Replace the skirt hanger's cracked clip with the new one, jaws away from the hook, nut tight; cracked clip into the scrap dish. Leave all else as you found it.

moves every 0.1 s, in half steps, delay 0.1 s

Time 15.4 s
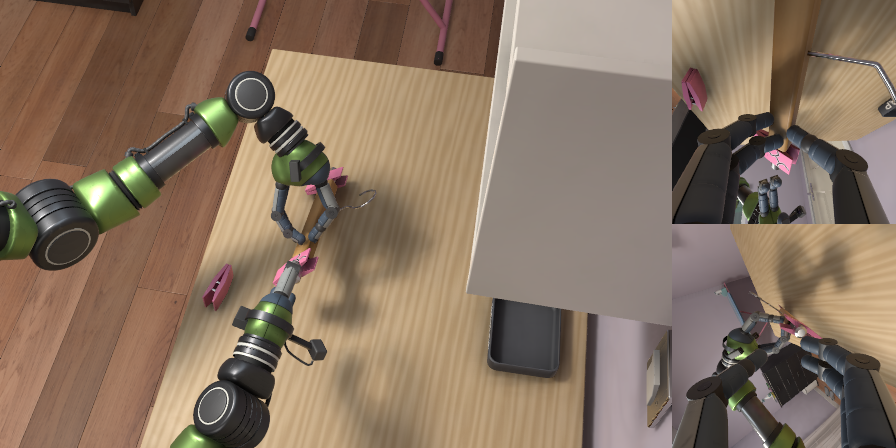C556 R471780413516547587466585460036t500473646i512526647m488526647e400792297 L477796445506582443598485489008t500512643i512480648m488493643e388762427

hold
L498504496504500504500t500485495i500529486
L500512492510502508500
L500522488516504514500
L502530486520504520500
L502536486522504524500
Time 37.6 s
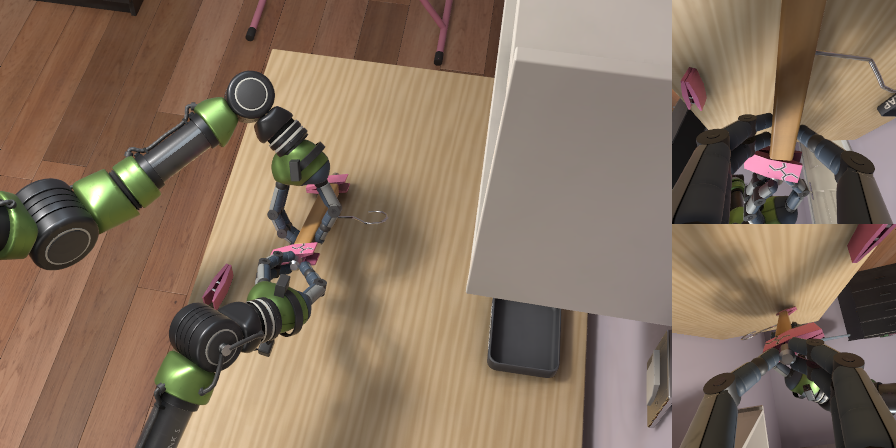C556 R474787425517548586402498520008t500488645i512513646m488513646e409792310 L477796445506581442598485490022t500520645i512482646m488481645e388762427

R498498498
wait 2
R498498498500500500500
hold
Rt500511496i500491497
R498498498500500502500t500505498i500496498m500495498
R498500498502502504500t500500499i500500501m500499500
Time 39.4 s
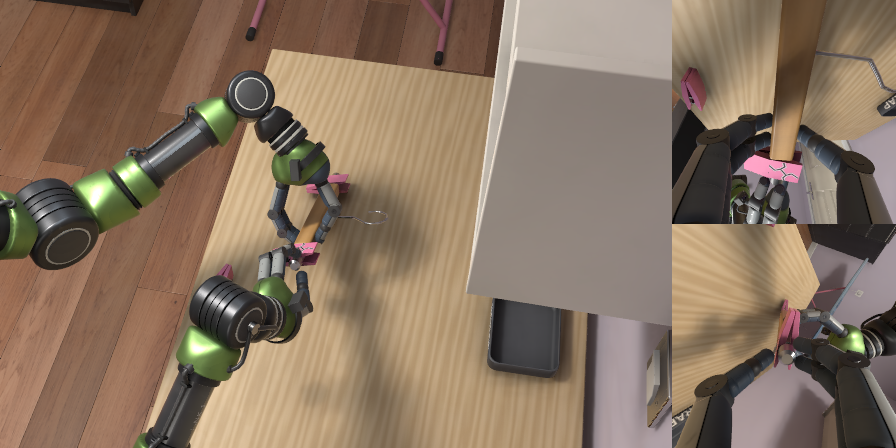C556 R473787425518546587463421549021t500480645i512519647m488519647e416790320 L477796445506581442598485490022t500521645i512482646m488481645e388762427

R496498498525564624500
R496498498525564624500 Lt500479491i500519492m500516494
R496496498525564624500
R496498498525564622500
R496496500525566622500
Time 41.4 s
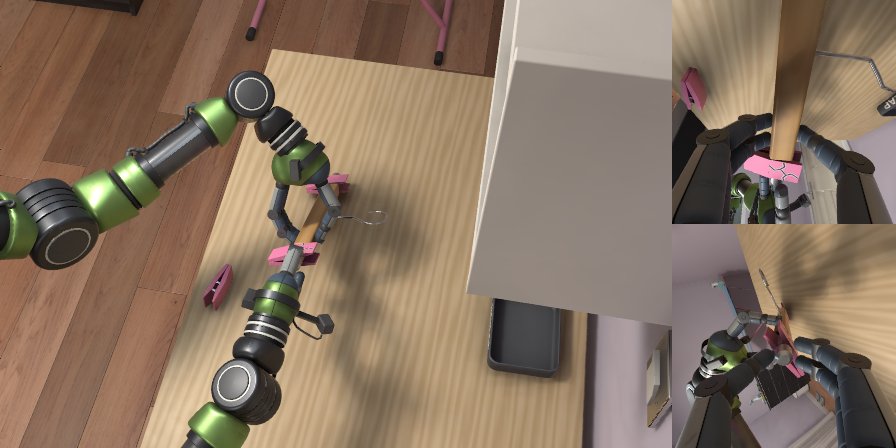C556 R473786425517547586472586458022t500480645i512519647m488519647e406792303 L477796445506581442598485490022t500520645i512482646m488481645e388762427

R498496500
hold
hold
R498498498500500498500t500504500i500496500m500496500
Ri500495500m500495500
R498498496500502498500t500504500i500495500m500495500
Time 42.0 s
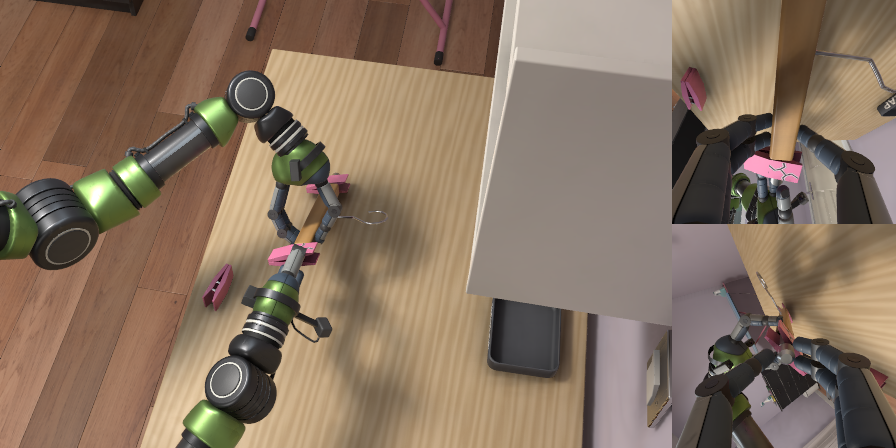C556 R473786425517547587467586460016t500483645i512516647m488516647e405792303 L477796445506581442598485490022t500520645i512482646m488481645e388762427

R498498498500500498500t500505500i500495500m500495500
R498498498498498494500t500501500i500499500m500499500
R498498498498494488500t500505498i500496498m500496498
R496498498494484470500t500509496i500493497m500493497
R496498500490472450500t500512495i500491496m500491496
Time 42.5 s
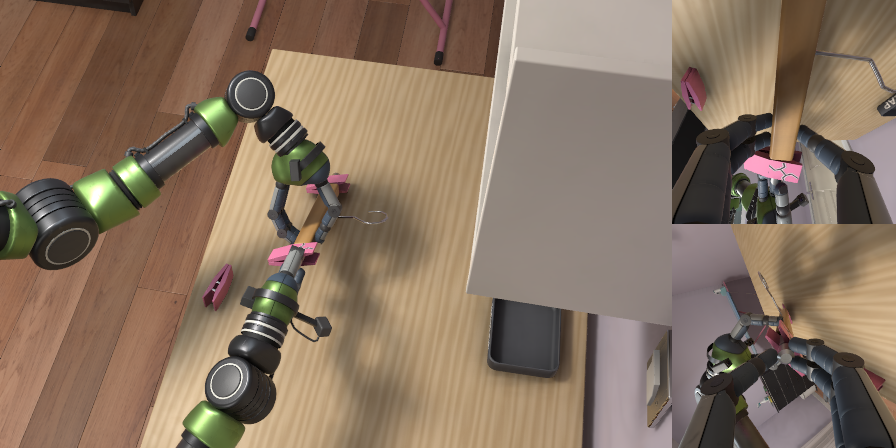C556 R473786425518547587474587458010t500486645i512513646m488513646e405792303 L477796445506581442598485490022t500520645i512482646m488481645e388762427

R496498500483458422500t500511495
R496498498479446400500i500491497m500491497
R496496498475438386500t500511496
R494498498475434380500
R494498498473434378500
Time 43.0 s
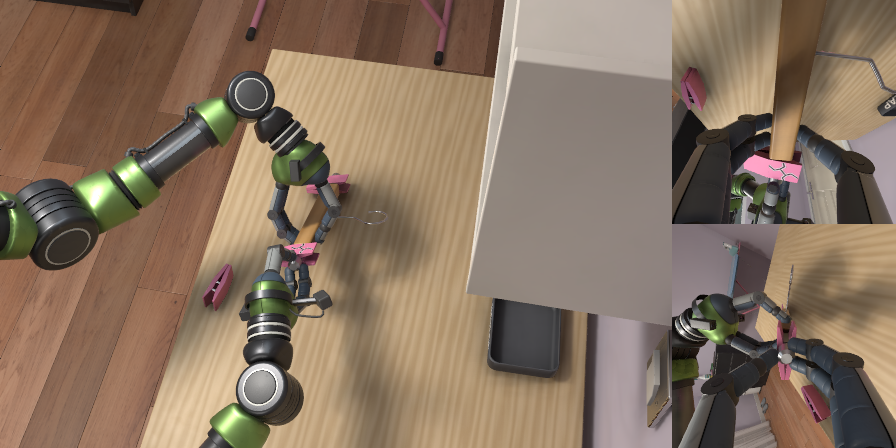C556 R473786425519547586548572450008t500487644i512513646m488512646e411792308 L477796445506581442598485490022t500520645i512482646m488481646e388762427

R494500496473434380500
R496502496473434380500
R496502496471434380500
R498502496471434380500
R498502496471434380500
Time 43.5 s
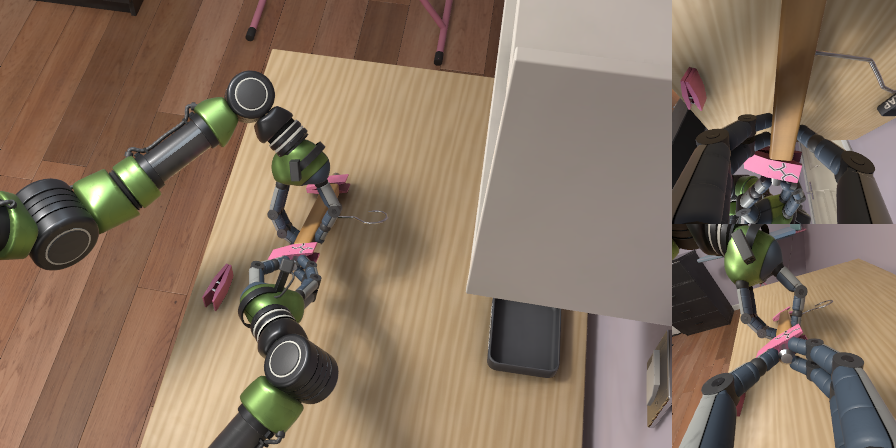C556 R472787425519546587598495481008t500487645i512513646m488513646e420790317 L477796445506581442598485490022t500520645i512482646m488481646e388762427

R498502496471434380500
R498500496471434380500
R498500496471434380500
R500500496471434382500
R500500496471436380500
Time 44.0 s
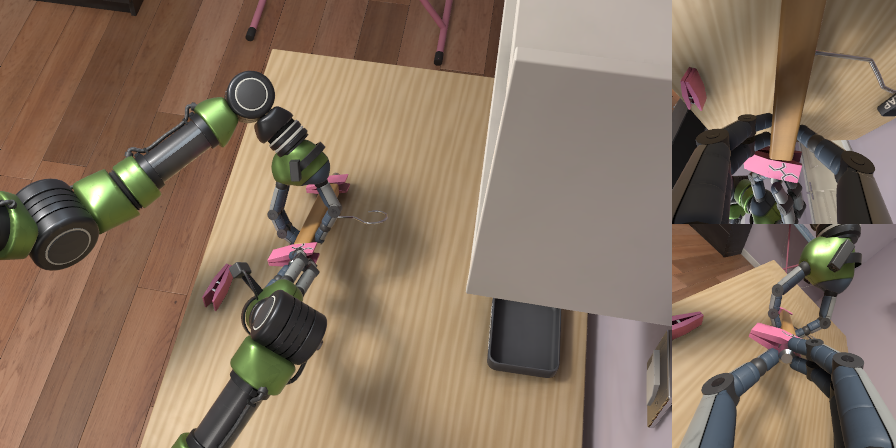C556 R472787424518546587565428524008t500487645i512513646m488513646e423788322 L477796445506581442598485490022t500520645i512482646m488481646e387762427

R502500496473436380500
R502498496473436378500
R502498498473436378500
R502498498473436378500
R502498498473436378500
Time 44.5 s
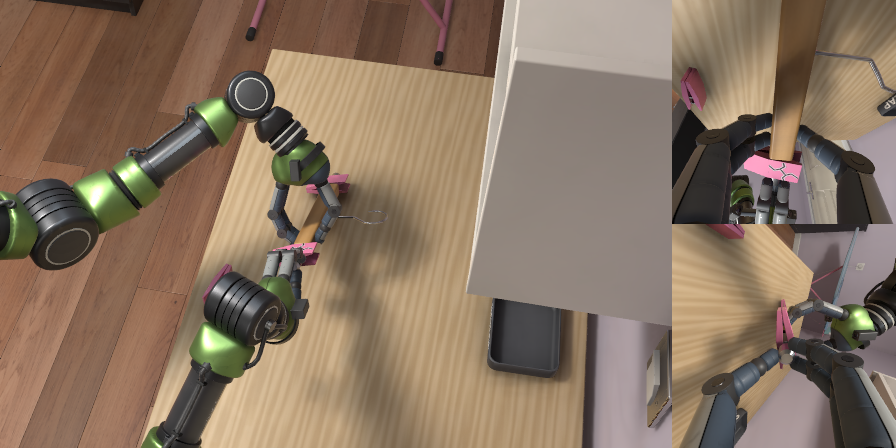C556 R473787424518546587464421549008t500487645i512513646m488513646e416789321 L477796445506581442598485490022t500520645i512482646m488481646e388762427

R502496498473436378500
R500496498473436378500
R500496498473436378500
R498496498475438384500
R498498498483456416500
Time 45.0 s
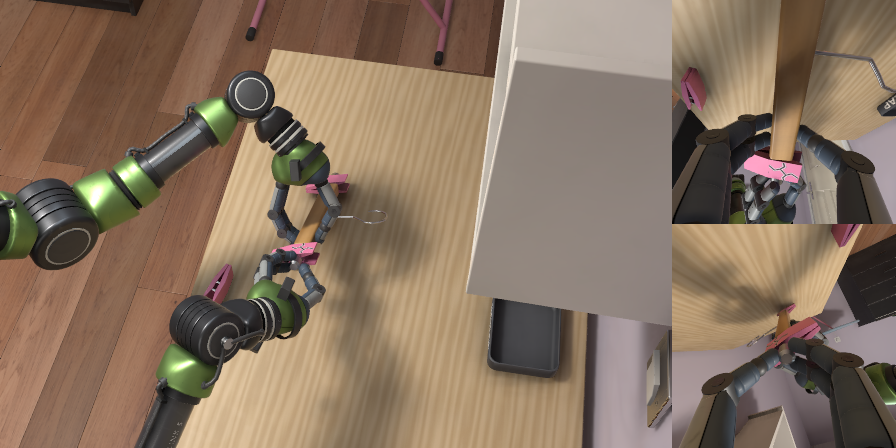C556 R474787424518547586406482529008t500487645i512513646m488513646e410791312 L477796445506581442598485490022t500520645i512482646m488481646e388762427

R498498498492476454500
hold
hold
hold
R498498498502502504500t500508497i500492497m500493497
R498498498502506510500t500503499i500497499m500497499
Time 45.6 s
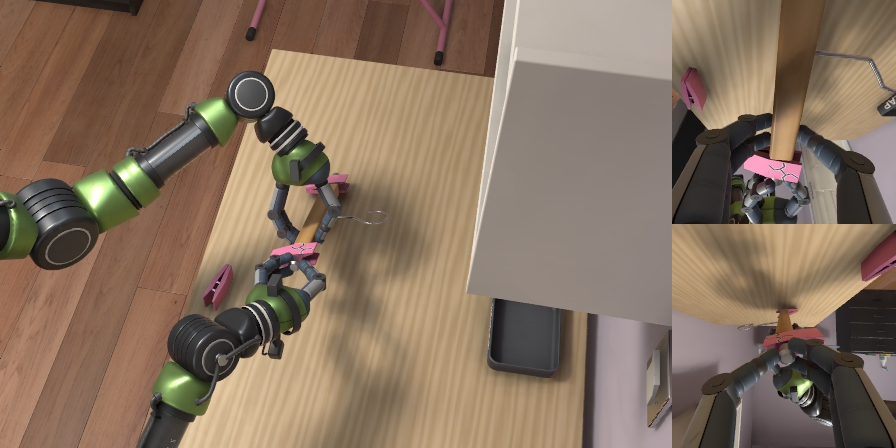C556 R474786425518547587402511515008t500487645i512513646m488513646e408792307 L477796445506581442598485490022t500520645i512482646m488481646e388762427

R498500498506514524500t500499500i500501500m500501500
R498500498510524542500t500498500i500502500m500502500
R498500498516538570500t500497500i500504500m500503500
R498500498521550592500t500497500i500504500m500503500
R496500498523558608500
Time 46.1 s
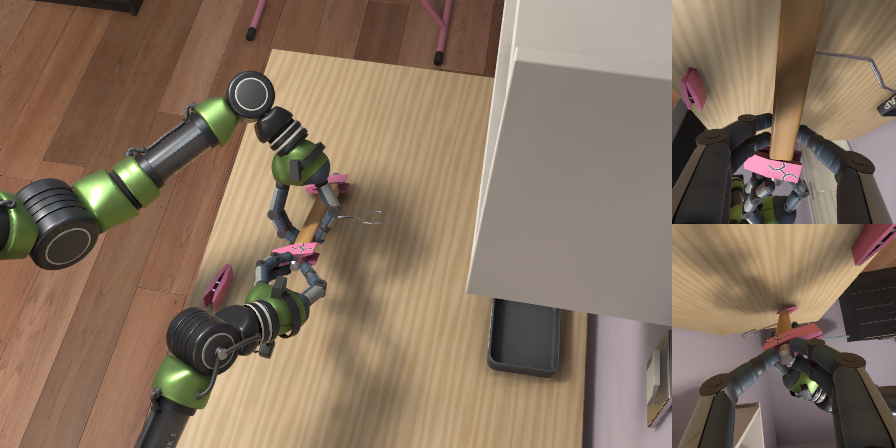C556 R474787424518546587406482529015t500484645i512516646m488516647e410791312 L477796445506581442598485490022t500520645i512482646m488481646e388762427

R496502498523560614500t500498500m500502500
R496500498523560616500t500498500i500501500
R496500498523560616500i500501500
R494500498523560616500m500501500
R494500498523560614500t500499500
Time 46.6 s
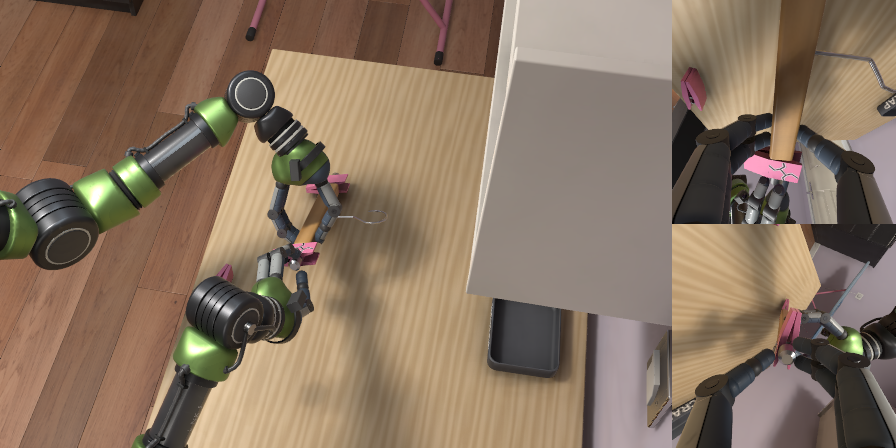C556 R473787424518546587468419549020t500481645i512518646m488518647e417789321 L477796445506581442598485490022t500520645i512482646m488481646e388762427

R496498498525562614500
R496498498525562614500
R496498498525562616500
R496498498525560616500
R496496500525560616500
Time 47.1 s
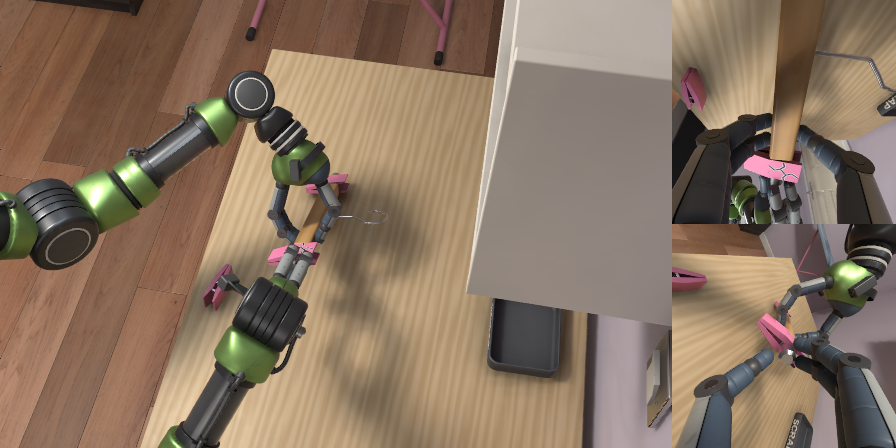C556 R472787424519546587556423529021t500480645i512519646m488519647e423788322 L477796445506581442598485490022t500520645i512482646m488481646e388762427

R496496500527560616500
R496496500527560616500
R496496500527562616500
R498494500527562616500
R498496500527562616500
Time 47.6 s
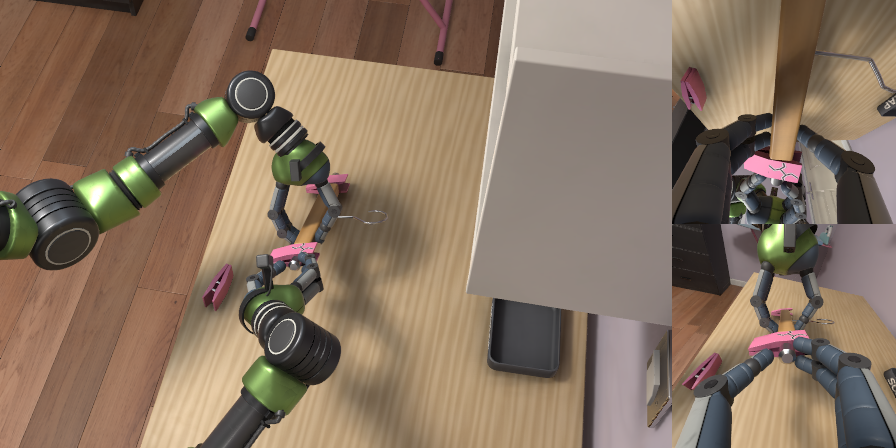C556 R472787425519547586598482489021t500480645i512519646m488519647e421789318 L477796445506581442598485490022t500520645i512482646m488481646e387762427

R498496500527562616500
R500496498527562616500
R500496498527562614500
R502496498527562614500
R500498498527562614500
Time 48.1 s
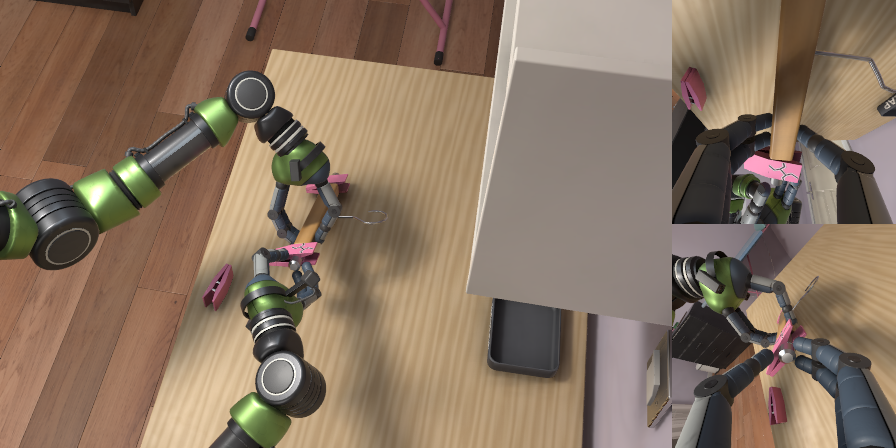C556 R473786425518547586557567452021t500480645i512519646m488519647e411792309 L477796445506581442598485490022t500520645i512482646m488481646e388762427

R502498498525558608500
R500498498518542576500
R500496498510524542500
hold
R500498498502504502500
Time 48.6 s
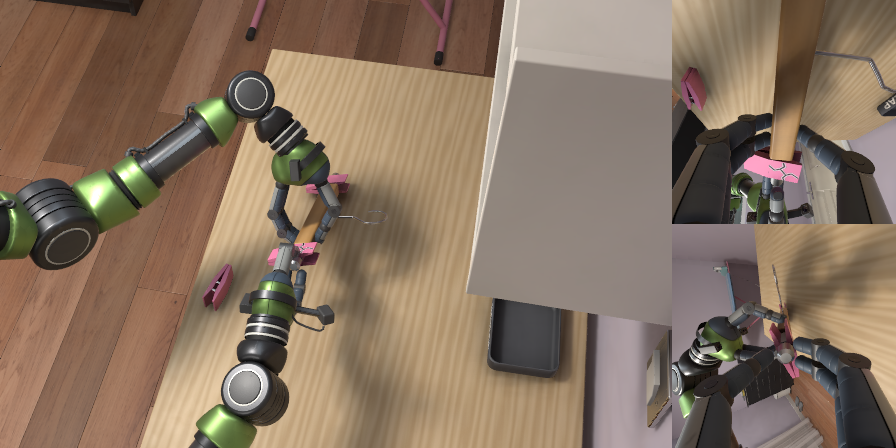C556 R473786425517547587494588453021t500480645i512519646m488519647e406792304 L477796445506581442598485490022t500520645i512482646m488481646e388762427

hold
hold
R498498500
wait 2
Rt500503500i500496500m500496500
R498496498498498502500t500504500m500495500
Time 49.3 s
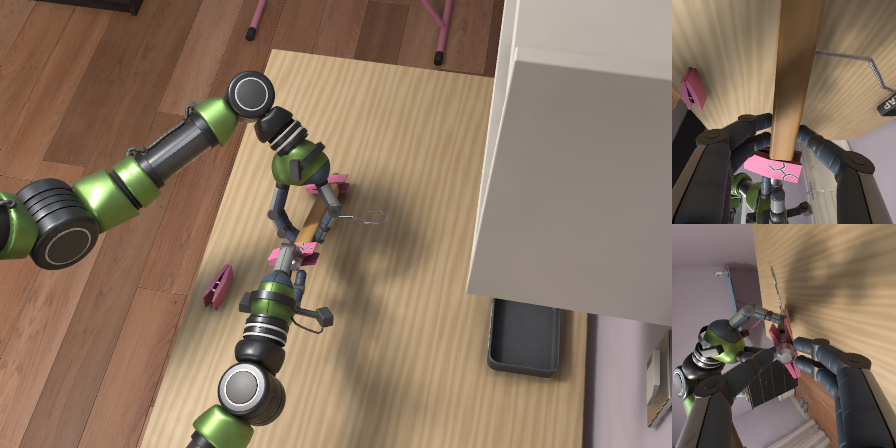C556 R473786425518546587493589454021t500480645i512519646m488519647e406792304 L477796445506581442598485490022t500520645i512482646m488481646e388762427

Ri500495500m500495500
R500496498498498500500t500504500i500495500m500495500
R498498500500498494500t500504500i500501500m500496500
R498498500498494486500t500501500i500499499m500499499
R498498500494484470500t500503498i500496498m500497498
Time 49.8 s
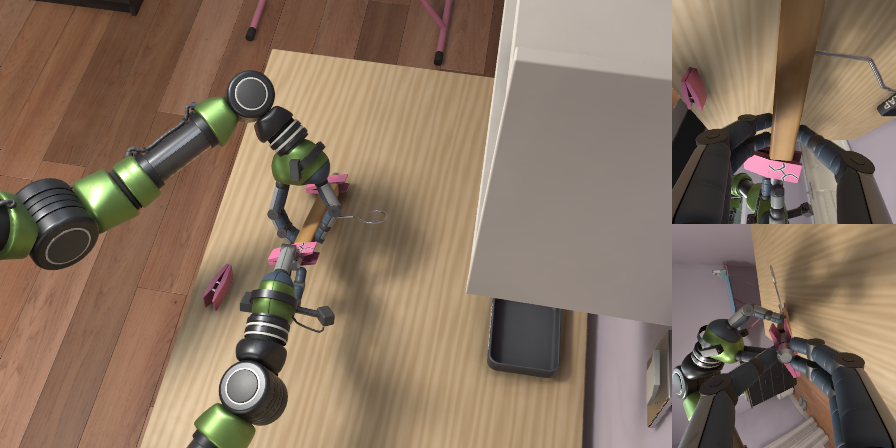C556 R473786425517547586494588453012t500485645i512515647m488513647e407792304 L477795445506581442598485490022t500520645i512482646m488481646e388762427

R498498498490472450500t500505497i500492497m500494497
R498498498484458424500i500493498
R496500498479448404500t500505498
R496498498477440392500
R494500498477438388500t500506498i500494498
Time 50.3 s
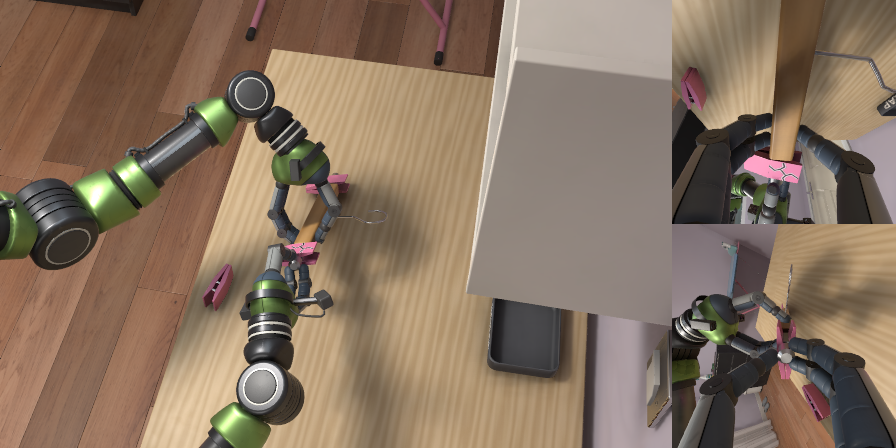C556 R473786425518547586545574450010t500486644i512514646m488512646e412792309 L477795445506581442598485490022t500520645i512482646m488481646e388762427

R496500498475436388500m500495498
R496500498475438388500i500493498
R496500496475438388500m500494498
R496500496475438388500
R498502496473436388500t500506498
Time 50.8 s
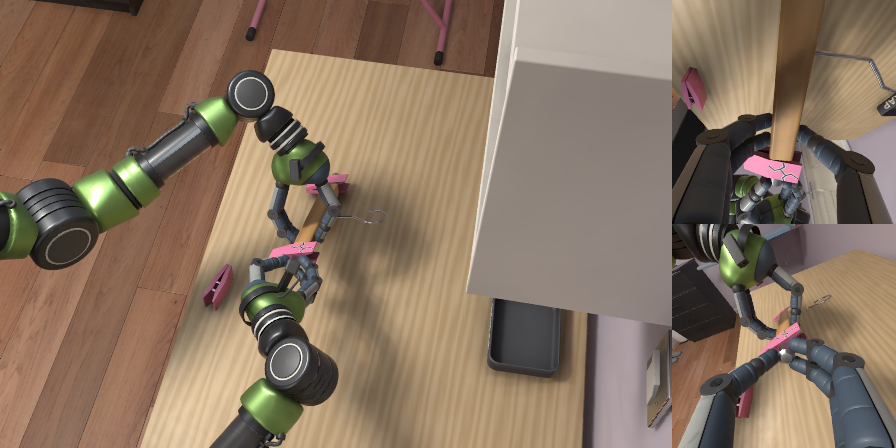C556 R472786425518546587597505477009t500486644i512514646m488512646e420790317 L477795445506581442598485490022t500520645i512481646m488481646e388762427

R498502496473436386500i500493497
R498500496473438386500
R498500496475438388500t500507497
R500498498475438388500
R500500498475438388500t500508497i500493497m500494498
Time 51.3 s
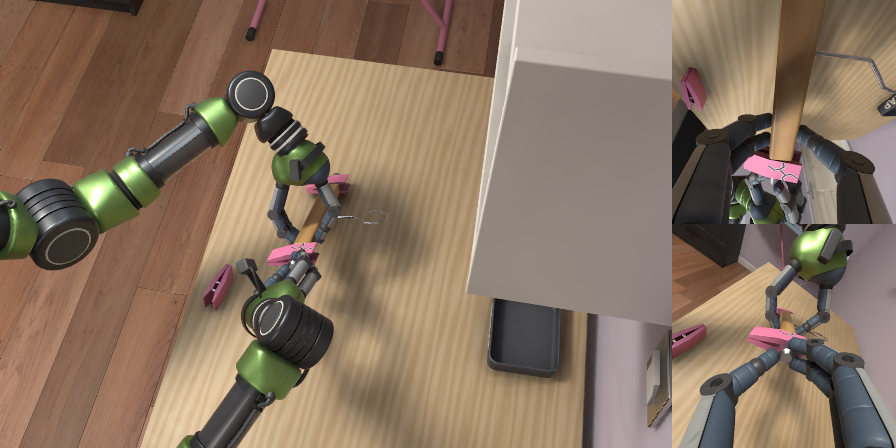C556 R473787424518546587570432522009t500486644i512513646m488512646e423788323 L477796445506581442598485490022t500520645i512482646m488481646e387762427

R500500498475438386500
R500498498475440386500
R500498496475440386500
R502498496475440384500
R502498498475438384500
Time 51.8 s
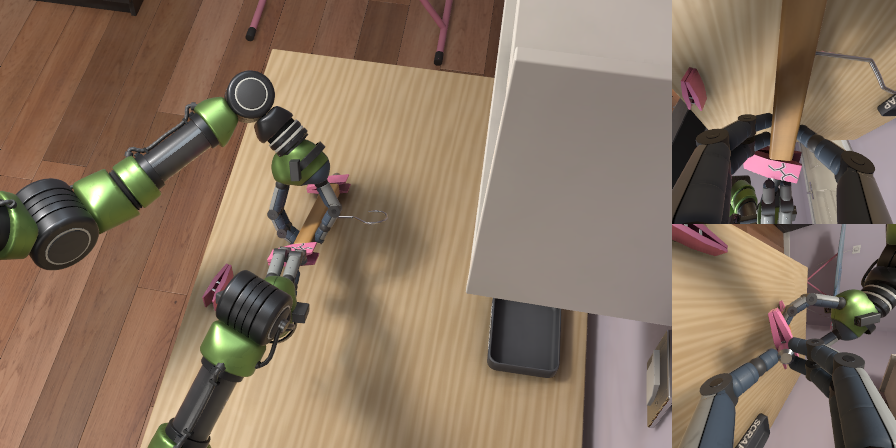C556 R473787424517547587486414549009t500486644i512513646m488512646e418789322 L477796445506581442598485490022t500520645i512482646m488481646e388762427

R502498498475438384500
R500496498475438384500
R500496498477438386500
R498496498477438386500
R498496498479442392500
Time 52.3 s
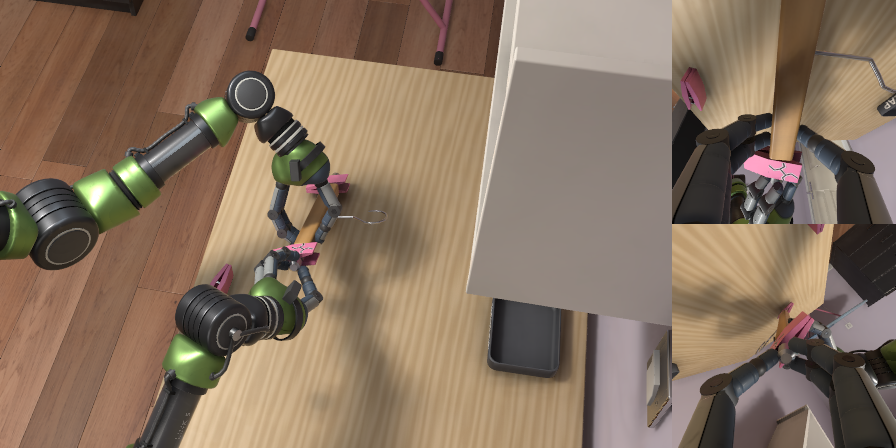C556 R474787424517547586417460538009t500486644i512513646m488512646e412791315 L477796445506581442598485490022t500520645i512482646m488481646e388762427

R498496494485458420500
R496494490492478456500
R496490484
R494488480
hold
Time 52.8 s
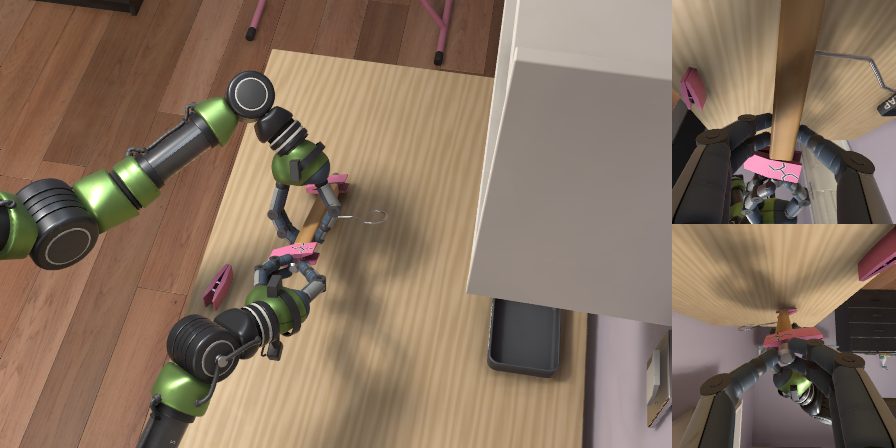C556 R473786423517548586402510514009t500486644i512513646m488512646e407792307 L477796445506581442598485490022t500520645i512481646m488481646e388762427

hold
hold
hold
R494490472492502502500
R488486446478504504500
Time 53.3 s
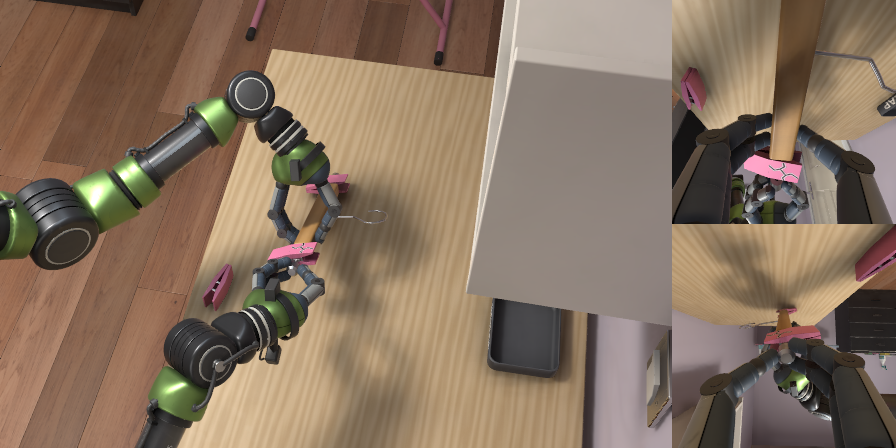C556 R473785421518547586402510515009t500486644i512513646m488512646e407792306 L477796445506581442598485490022t500520645i512481646m488481646e388762427

R486502426454506506500
R483528422430508510500
R486560430414508517500
R488582438406508521500
R492604450404506527500
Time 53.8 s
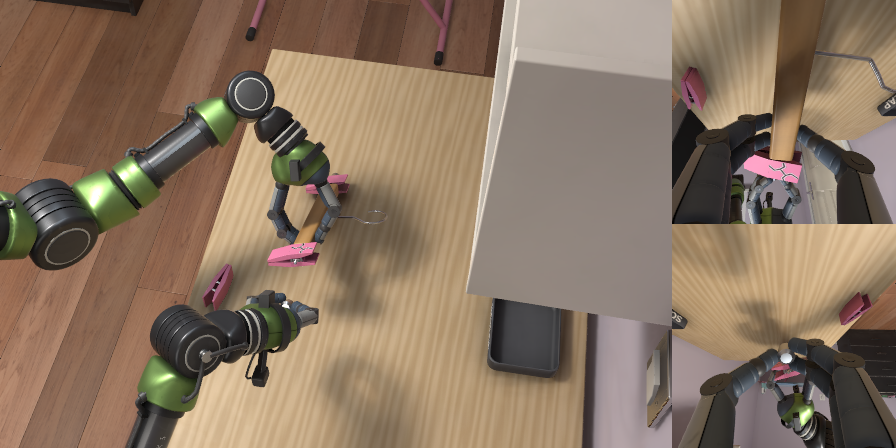C556 R471792406516582555402509515009t500486644i512513646m488512646e410791311 L477796445506581442598485490022t500520645i512481646m488481646e388762427

R494614458406506529500
R496612468420504527500
R496600476438502522500
R496584486460502514500
R498566492478500508500
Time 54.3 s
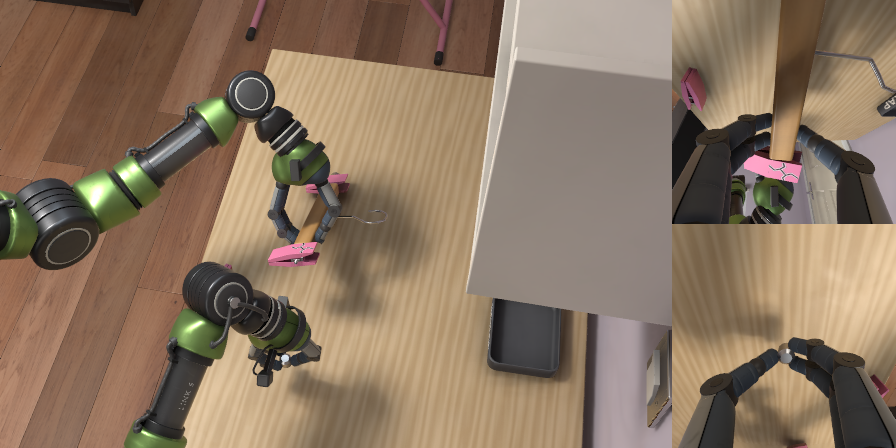C556 R470813398502600507401501515009t500486644i512513646m488512646e415789324 L477796446506581442598485490022t500520645i512481646m488481646e388762427

R498542498490500504500
hold
hold
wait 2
R500504498
R500510498
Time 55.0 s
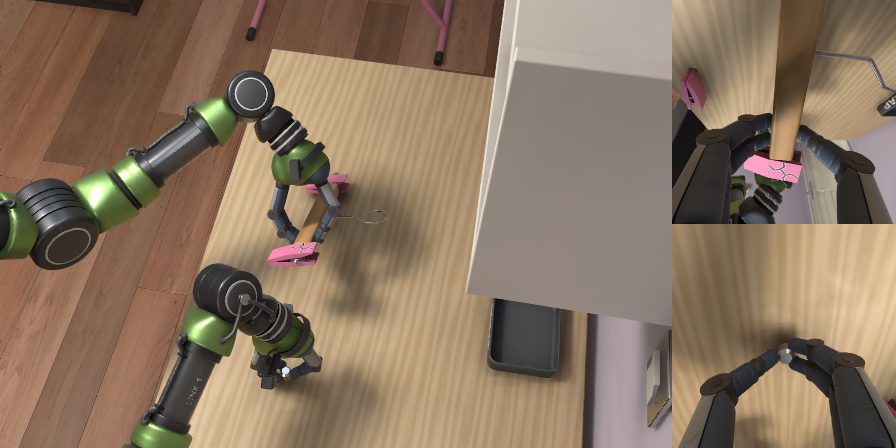C556 R470820398500600500401500515009t500486644i512513646m488512646e416788326 L477796445506581442598485490022t500520645i512481646m488481646e388762427

R500514498
R498514498
hold
hold
hold
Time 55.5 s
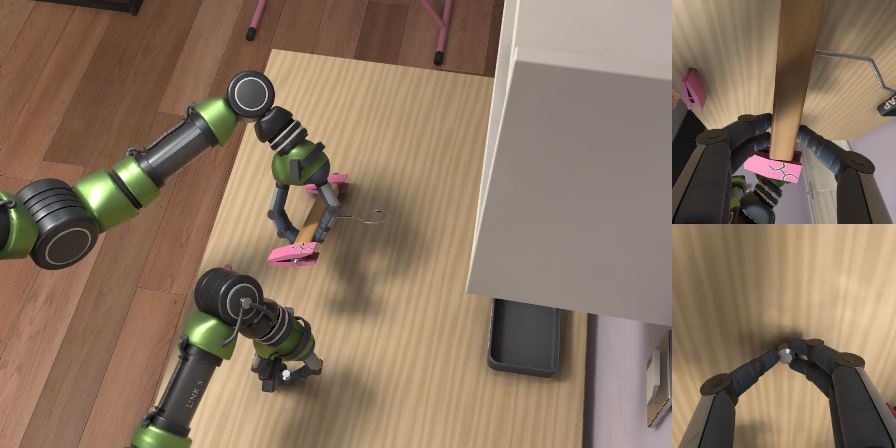C556 R470823398499600500401499515009t500486644i512513646m488512646e416789325 L477796445506581442598485490022t500520645i512481646m488481646e388762427

hold
Rt500504499i500496499m500497499
Rt500499500i500499500m500499500
Rt500499500i500502500m500502500
R500494498t500498500i500503500m500503500
R500468498504504500500t500497500i500504500m500504500
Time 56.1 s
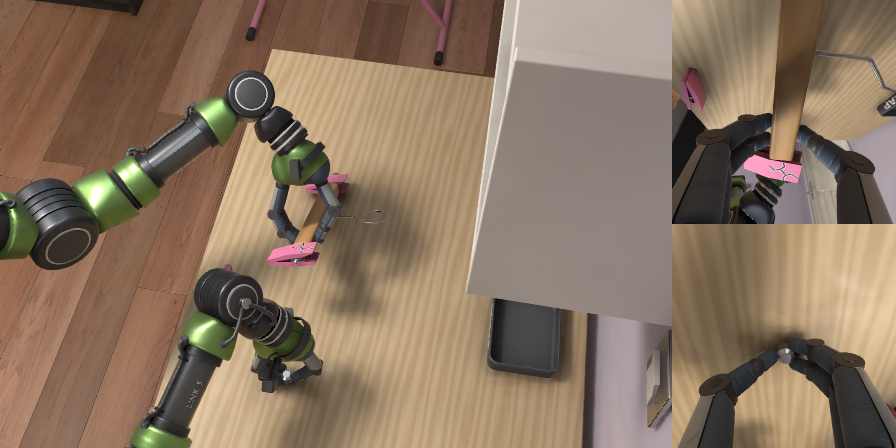C556 R470823398500600500401500515012t500485645i512515646m488513646e416789325 L477796445506581442598485490022t500520645i512481646m488481646e388762427

R504438496512510502500t500491500i500508500m500510500
R510412492530524508500t500489500i500510500m500512500
R518402490550540514500
R522406492562554520500t500495500i500505500
R520412500568560524500t500498500
